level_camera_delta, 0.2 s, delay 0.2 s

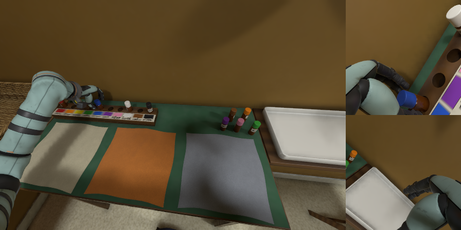R 419 210 129, 0 100 0, 19 0 98, 81, tips 13 -10 103, 18 89 104, 3 90 105. L -347 403 433, -11 99 11, -31 7 -95, 38, tips 12 -14 105, 17 -64 106, 3 -65 105. Base. Head 12 34. Camera 468, -4 76 65, 100 5 0

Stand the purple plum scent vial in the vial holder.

R500500500500500500500 L500494500500500500503t500501500i500498500m500499500 B500500500
